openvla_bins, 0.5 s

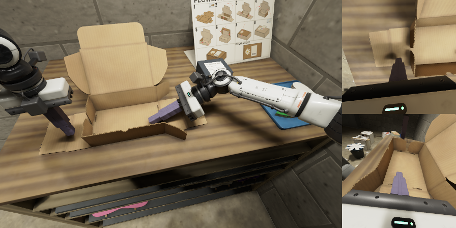R -62 21 539, -85 47 24, -24 -75 61, 0. L -307 49 470, 1 64 76, 96 -23 18, 0. Base. Head -3 50. Camera 1264, 0 -64 -76

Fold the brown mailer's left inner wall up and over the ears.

128 128 128 128 128 128 0 39 131 134 120 148 147 0 128 128 128 128 128
